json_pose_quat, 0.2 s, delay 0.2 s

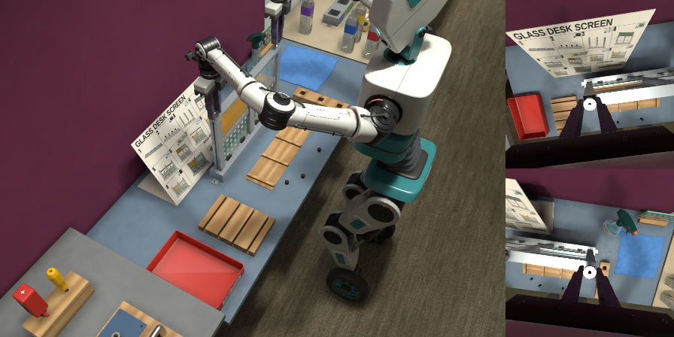R 565 -144 1080, 0 0 -100, -1 -100 0, 29. L 568 317 1060, 0 0 -100, 0 -100 0, 29. Base. Camera -97 1227 2108, 32 -56 -77, -87 -49 -1
{"right": {"position": [0.565, -0.144, 1.080], "rotation": [0.002, -1.000, 0.006, 0.002], "gripper": 0.029}, "left": {"position": [0.568, 0.317, 1.060], "rotation": [0.001, 1.000, 0.001, 0.001], "gripper": 0.029}, "base": [0.000, 0.000, 0.000]}

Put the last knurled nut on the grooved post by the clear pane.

{"right": {"position": [0.566, -0.143, 1.070], "gripper": 0.000}, "left": {"position": [0.568, 0.317, 1.057], "rotation": [0.001, 1.000, 0.000, -0.001], "gripper": 0.000}}
